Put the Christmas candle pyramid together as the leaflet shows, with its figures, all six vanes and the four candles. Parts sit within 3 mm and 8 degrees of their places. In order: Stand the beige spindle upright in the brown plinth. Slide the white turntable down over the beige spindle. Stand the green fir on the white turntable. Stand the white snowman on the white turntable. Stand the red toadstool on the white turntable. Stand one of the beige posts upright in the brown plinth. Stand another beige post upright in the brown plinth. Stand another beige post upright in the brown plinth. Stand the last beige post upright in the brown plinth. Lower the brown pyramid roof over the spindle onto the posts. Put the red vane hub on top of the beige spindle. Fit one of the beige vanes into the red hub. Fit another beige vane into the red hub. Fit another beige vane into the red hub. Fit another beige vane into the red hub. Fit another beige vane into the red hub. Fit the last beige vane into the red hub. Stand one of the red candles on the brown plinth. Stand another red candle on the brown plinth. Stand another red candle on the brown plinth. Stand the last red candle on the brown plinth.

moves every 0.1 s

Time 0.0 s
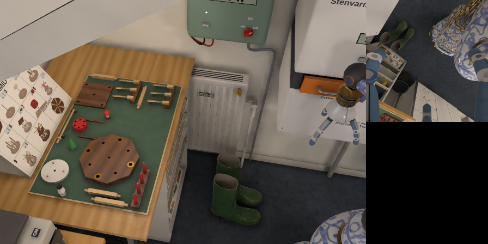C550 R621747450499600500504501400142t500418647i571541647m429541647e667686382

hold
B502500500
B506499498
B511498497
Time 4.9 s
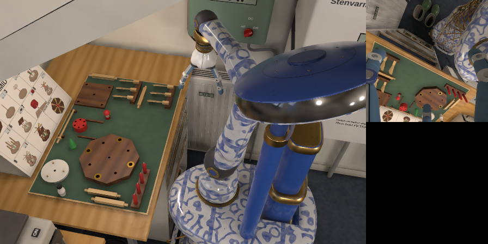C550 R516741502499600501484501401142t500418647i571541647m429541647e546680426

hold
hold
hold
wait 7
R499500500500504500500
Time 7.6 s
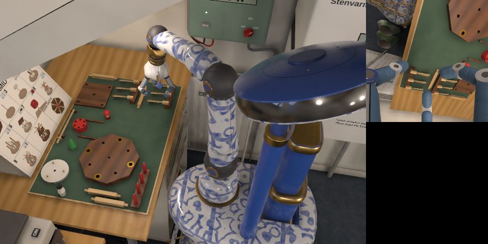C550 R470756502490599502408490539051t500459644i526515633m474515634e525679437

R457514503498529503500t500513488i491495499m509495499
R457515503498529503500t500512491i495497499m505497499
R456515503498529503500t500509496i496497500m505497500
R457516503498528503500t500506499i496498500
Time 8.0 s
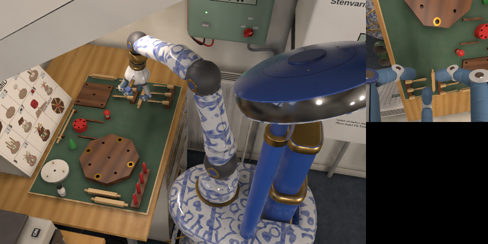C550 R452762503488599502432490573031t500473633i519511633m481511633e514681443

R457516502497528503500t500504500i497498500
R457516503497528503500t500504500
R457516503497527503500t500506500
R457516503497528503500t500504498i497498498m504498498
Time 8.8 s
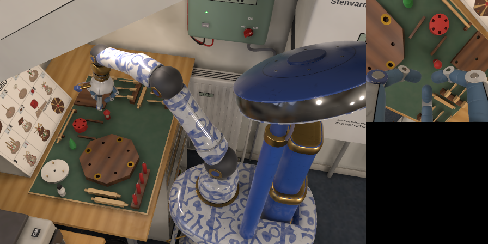C550 R416776503484599503508499600020t500481633i515509632m485509632e488694450

R459517502496529504500
R460517503496530504500m499501500
R461517503496531504500
R462517503495531503500
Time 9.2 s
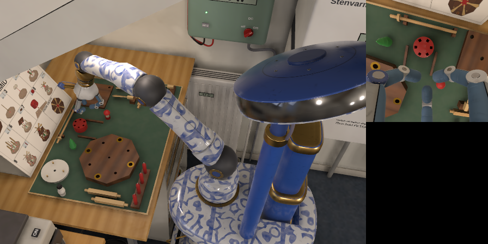C550 R399784504481598503549507587022t500481633i516510633m484509633e475704452

R463517502495532504500
R466517503495533504500
R468517502494534504500
R471517502493535504500
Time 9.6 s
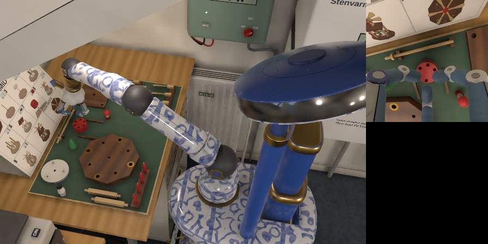C550 R387790504479598503580515559022t500481633i516510633m484510633e465718454

R474518501493537505500
R478517502493537505500
R483516501493536505500
R489516501493531504500
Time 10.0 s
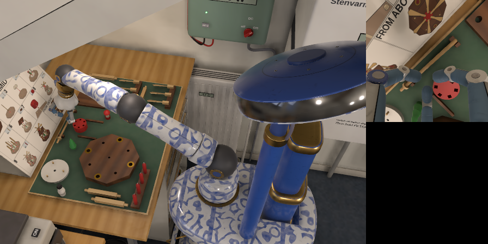C550 R377798504476597504597524503022t500481633i516510633m484510633e459728455

R494514500495524503500
R497511501497514502500
R498508500499506501500
hold
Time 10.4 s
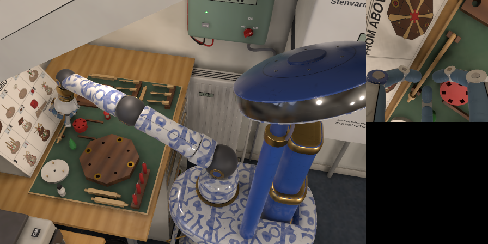C550 R376803504475597504595526484022t500481633i516510633m484510633e457731455

R500501500
hold
hold
R501503500
R501507499500501501500
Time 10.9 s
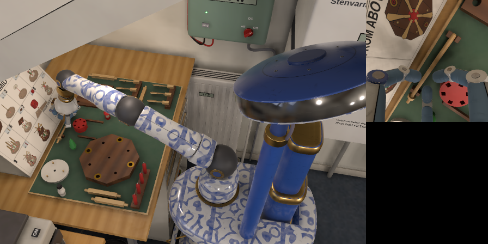C550 R376803504475597504595526484022t500481633i516510633m484510633e457731455

R501514499
R501518499
R500516500
R500509500
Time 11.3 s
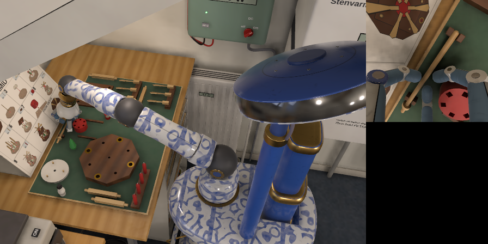C550 R376810504474596504595527483022t500481633i516510633m484510633e457732454

R500504500
hold
hold
Rt500503500i498498500m502498500
Rt500506500i496497500m504497500
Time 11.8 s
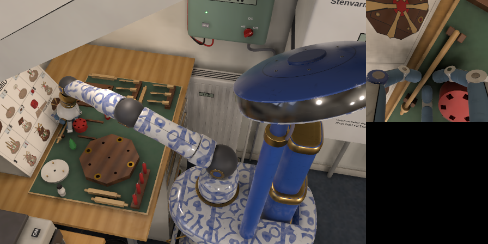C550 R376811504474596505595527483021t500482633i516509633m484509633e457733454

Ri496497500m504497500
Rt500505500i495498500m505498500
Rt500505500i495498500m505498500
Rt500499500i495497500m505497500
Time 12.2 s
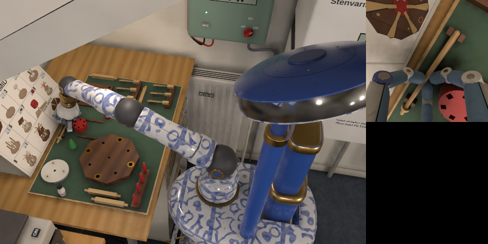C550 R376811504474596505595527483010t500487633i511507633m489507633e457733454

Rt500498499i495496500m504497500
Ri495496499m505496499
Ri496496499m505496499
Rt500503498i498498497m502498497
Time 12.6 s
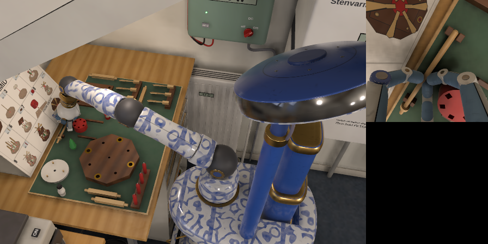C550 R376811504474596505595527483005t500485633i507505634m493505634e457732454

Rt500506497i495497495m504497495
R499500500t500505498
Ri495496496
Rt500504498m505496496
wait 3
R500499500
R500497500
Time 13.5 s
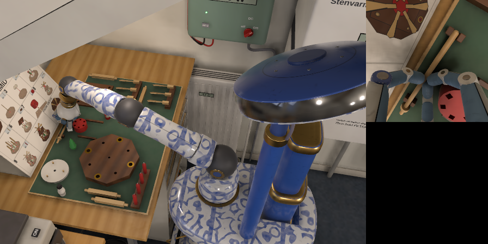C550 R376811504474596505595527483004t500487632i507505633m493505633e457732454

R500494500
R500493500
R500493500
R500493500499499500500
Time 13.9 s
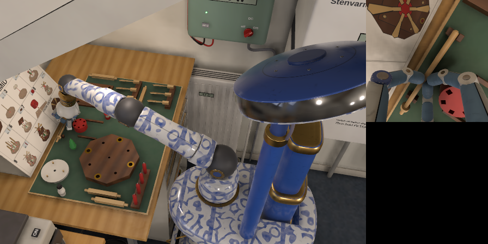C550 R376808504474596505595527483004t500487633i507505633m493505633e457732454

R501491500499498501500
R503486499499493503500
R505480497499486506500
R509475494499476511500
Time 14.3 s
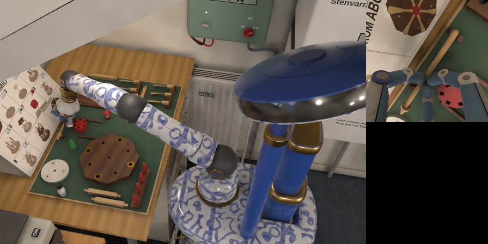C550 R377803503469595500595531493004t500487633i507505633m493505633e460726455

R515472490500468516500
R522470483501464520500
R527470478502463521500
R530471474504465522500
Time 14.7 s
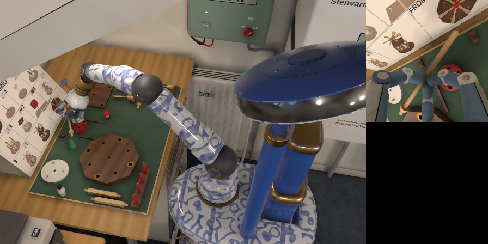C550 R383792498452586485581550531004t500487633i506505633m493505632e475708460

R533472472505467524500
R535474470506469525500
R537476469508471526500
R537479468509473528500
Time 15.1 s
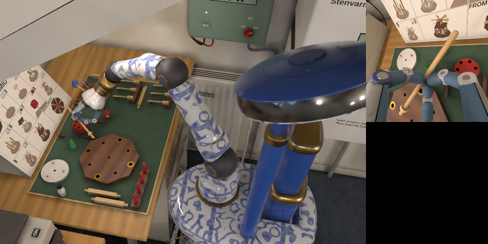C550 R397781486437569466538566564004t500487633i506505633m493505632e494695463

R537481467509475529500
R537484468511476532500
R535488469512477534500e518495504
R532493471513480536500
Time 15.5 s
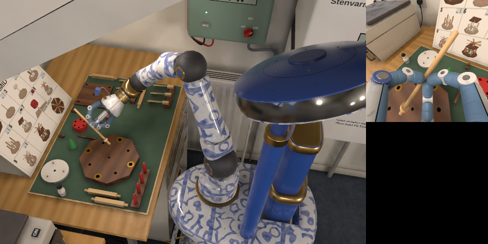C550 R413773473426546451485560579004t500487633i506505633m494505632e506690464

R528499474514482538500
R523505480514485538500
R517510486513488536500
R511515491510492529500
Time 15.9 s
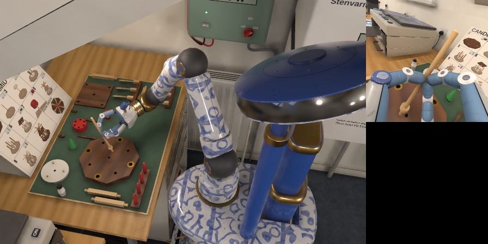C550 R424772463423516439443525578004t500487632i506505633m494505632e506696474

R506517495507495521500
R503514497504497511500
R501509499501498504500
R500505499500499501500
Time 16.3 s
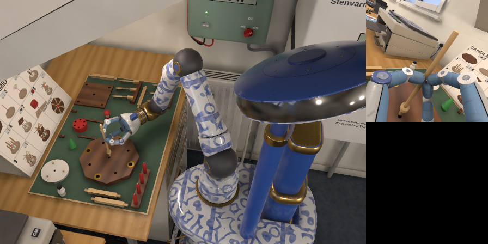C550 R427778461425501434434502575004t500487633i506505633m494505632e503704483

hold
R500500500
hold
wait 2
R498501500
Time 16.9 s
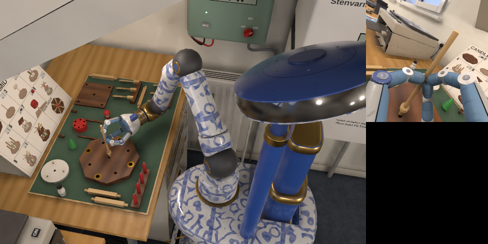C550 R426779461425501434434502575004t500487633i506505633m494505632e502705483

R497503500501500501500
R497504501
R499505501
hold
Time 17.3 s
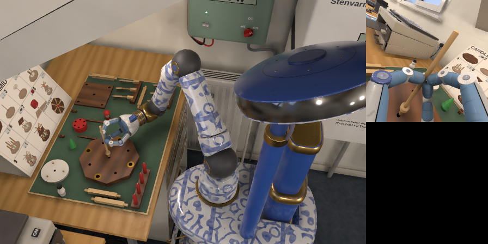C550 R425780461425500434434501575004t500487633i506505633m494505632e501706484

hold
hold
R500501499
hold
R500502499
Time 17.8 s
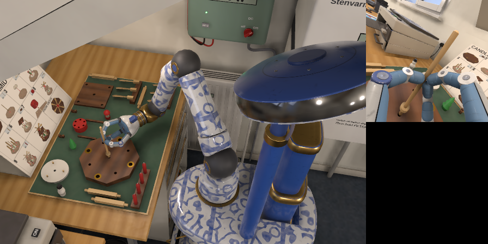C550 R425781461425501434434501575004t500487633i506505633m494505632e501707484

R500503499
R500504499
R500504500
R501504500500500501500
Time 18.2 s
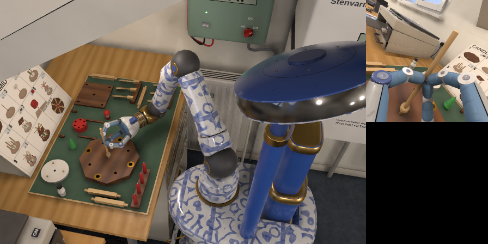C550 R425782461425500434434501575004t500487633i506505633m494505632e501708485

R501505500
R501505500
R500505500
R500505500500500501500
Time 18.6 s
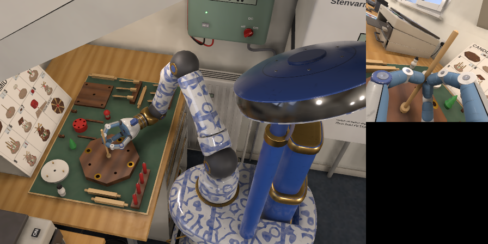C550 R426784461425500434434500575004t500487633i506505633m494505632e500710487

R501505500
R501503501
hold
R500501500
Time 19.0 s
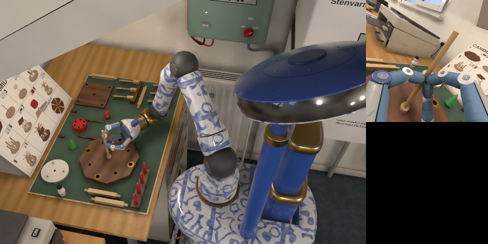C550 R426786461425499434434499575004t500487633i506505633m494505632e500711488

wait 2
Rt500503498i497497496m502497497
Rt500497499i504501498m495501499
Rt500490502i512506500m487506500
Rt500489501i514507501m485507501
Ri512506501
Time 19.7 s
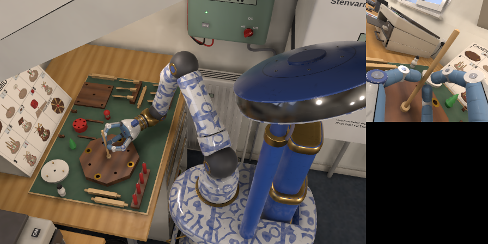C550 R426786461425499434434500575023t500478633i516509632m484509632e500711488

Ri506503500
hold
hold
hold
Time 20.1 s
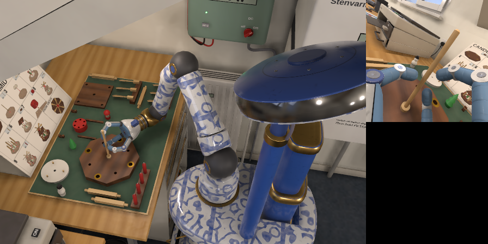C550 R426786461425499434434500575034t500475633i521512632m478512633e500711488

hold
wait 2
R502500502
R505500504
R508500509501500500500
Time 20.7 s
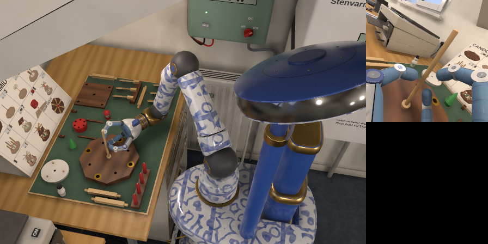C550 R427786462425499434434500575034t500475633i521512632m478512633e500711488

R510500515503500500500
R506499524509500498500
R499499531516499496500
R487498533523498494500
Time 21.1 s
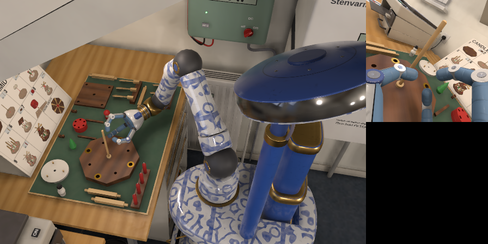C550 R428786473426512434433489573034t500475633i522512632m478512633e502708487

R476498532528496493500
R467497523530495493500m501500500
R460497514530494493500
R457498504528493492500
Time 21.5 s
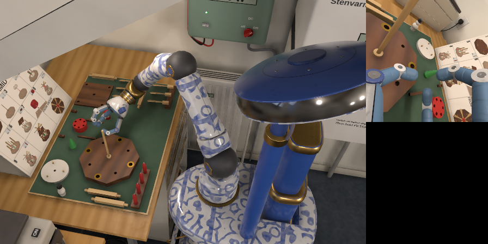C550 R416786481432541439427469561034t500475633i522512632m479512633e498703478

R455499496527492492500
R455499489525491492500
R455500483524491492500
R457501479523490492500
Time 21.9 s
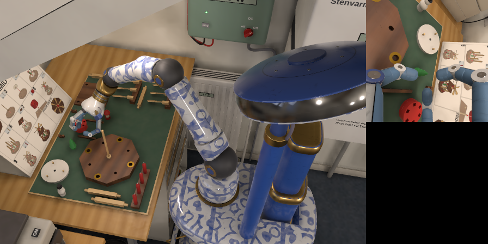C550 R398787477445567450417459537033t500475633i522512632m479512633e488701467

R459502475521489491500
R462504472520489491500
R465505469519488491500
R468506466519487490500
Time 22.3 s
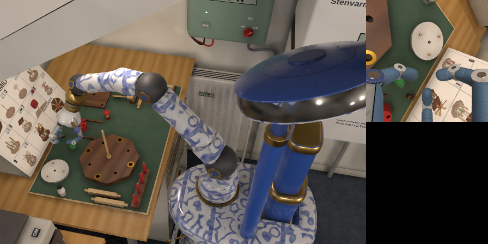C550 R383788466461585464408462510033t500475633i522512632m479512633e476705455

R472507465518487490500
R477509463517487489500
R482511460517486488500
R488514459516485487500
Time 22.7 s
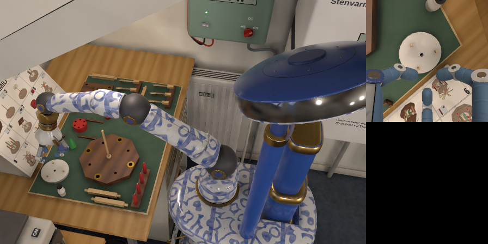C550 R374793448483597484404479480033t500475633i522512632m479512633e464714442

R495516461515485487500
R499517467512488489500
R502516475508491492500
R502512485505494495500
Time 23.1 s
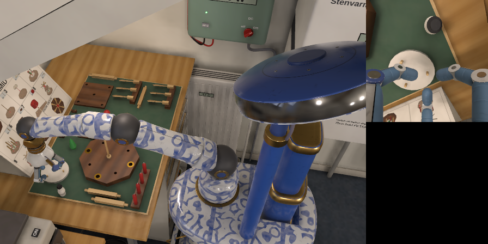C550 R375800436498600498407497462033t500475633i522512632m479512633e456724430

R501508494502497497500
R501504498
hold
hold
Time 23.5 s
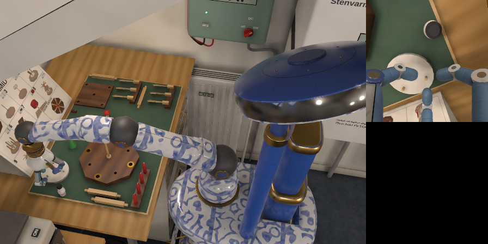C550 R375801436499600499408499461033t500475633i522512632m479512633e455726429

R500500500
Rm499500500
Rt500494506i505503506m494503506
Rt500481512i521512514m479512514
Rt500459514i533519515m466519515
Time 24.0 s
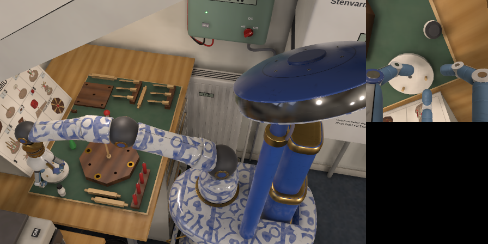C550 R375802435499600499408499461050t500467640i529516640m472517640e455726429

Rt500455508i538522508m462522508
hold
Rt500482498i517510498m483510498
Rt500492498m492505498
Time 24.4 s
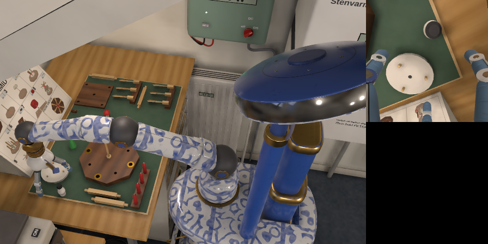C550 R375802435499600499408499461138t500422648i567538648m433539648e455726429

hold
R500500500t500504499i498499499m501499499
R500503500501500500500t500508500i496498500m503498500
R500508500m503498500
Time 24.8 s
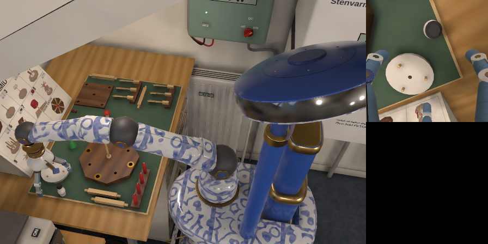C550 R375802435499600499408499461138t500425647i567539647m432539647e455726429

R500514500i496498500m503498500
R501518500m503498500
R501514500t500498500i499500500m501500500
R500508500t500503501i495497501m506497501
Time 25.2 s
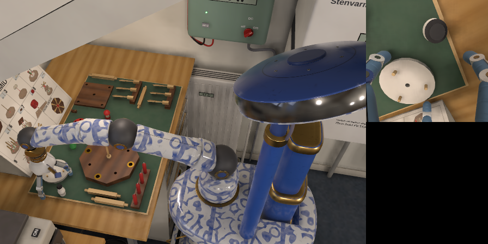C550 R375808435499600500408499461132t500426647i564537647m435537647e455728428

R500503500t500499500i500499500m499500500
Rt500504501i494496501m505497501
Rt500499499i502501499m499501499
Rt500503500i497499500m503498500
Rt500507501i492496501m508495501
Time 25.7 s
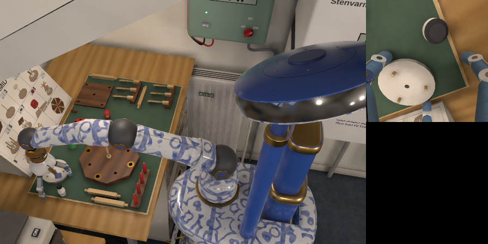C550 R375809435499600500408499461126t500428647i561535647m438536647e454728428

Rt500501499i500500499m499500499
Rt500504499i498499499m502499499
Rt500497499i495497499m497502499
Ri491495499
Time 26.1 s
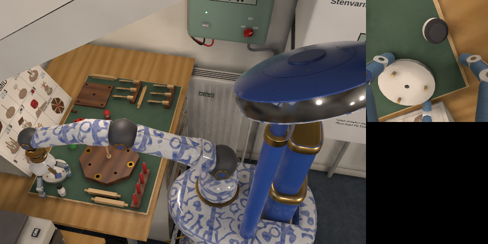C550 R375809435499600500408499461118t500432647i556532647m441535647e454728428

Rt500502500i499499500m503498500
Rt500510501i495497501m511493501
Rt500503500i498499500m501499500
Rt500502500m501499500
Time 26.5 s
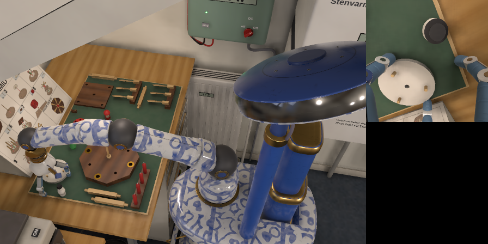C550 R375809435499600500408499461111t500434647i551529647m443534647e454728428

Rt500506501i493496500m506494501
Rt500511501i488493500m514490502
Rt500512501i487493500m515490502
Rt500515500i488493499m517487500
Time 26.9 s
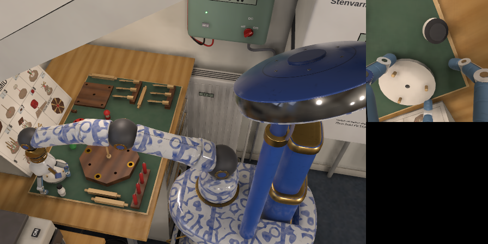C550 R375809435499600500408499461101t500435647i540523647m446535648e454728428

Rt500517499i491495498m515485499
Rm514484499
R500500500t500515500m513482499
Rt500510501i504502501m508484501
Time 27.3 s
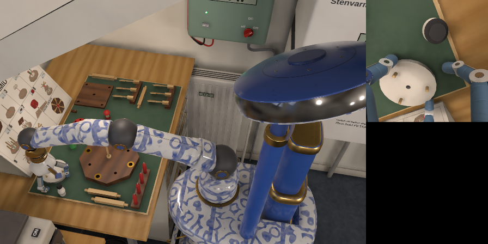C550 R375809435499600500408499461093t500437646i532519645m448536646e454728428

R500496500t500508501i507504502m505486501
R501491500500501500500t500507500i509505501m503488500
R503481501500503500500t500506500i507504500m503491500
R506471502500506500500t500505501i505503500m504493501
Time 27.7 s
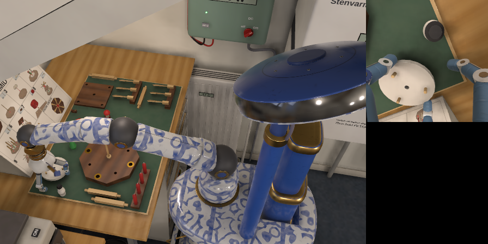C550 R375805436499600500407499463101t500436646i540523646m444534646e455726428

R514459505500510500500t500508501i501500500m508491501
R521451508500514500500t500511501i495497500m513488501
R530445510500515499500t500514500i491494499m517485501
R535445511500515499500t500514500i491495498m518484500e531460495
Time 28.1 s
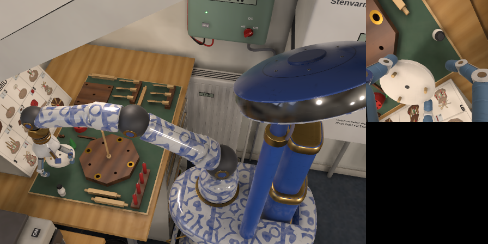C550 R385783439499600499402499482096t500437646i536520646m446535646e464712429

R539445514501515499500i494497499m515484500
R541448514500514499500t500512500i500501500m511485500
R544451515500514499500t500509500i505503501m507487501
R546453516500515499500t500507500i508504501m504489501
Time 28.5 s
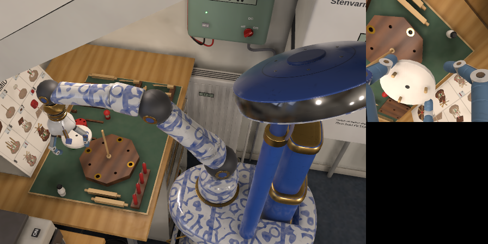C550 R402762446498600500400498503096t500437646i535521646m446535646e480696428

R545463515500517499500t500506501i508504501m503491501
R542474514500520498500t500505501i507504501m503492501
R533490511500518498500t500506501
R522503508500514499500t500509501i497498500m510490501
